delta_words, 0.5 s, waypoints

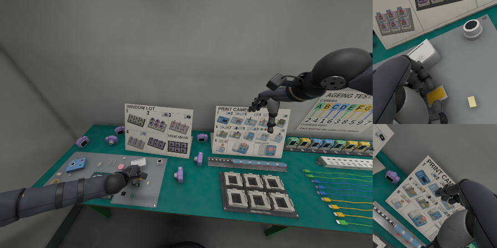R 261 270 347, 0 100 0, -11 0 99, 96, tips 15 -12 123, 21 106 124, 4 106 125, -13 107 122, -28 104 102. L -252 655 315, 10 99 2, 19 0 -98, 10, tips 18 -29 107, 18 -63 108, 7 -44 70, -10 -40 62, -21 -40 56. Base. Camera 657, 0 65 76, 100 0 0

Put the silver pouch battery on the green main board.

R right 0 L up 26 tipaway 0 close 10t499495497i501508497m500500495r500499496l500500497 B500500500
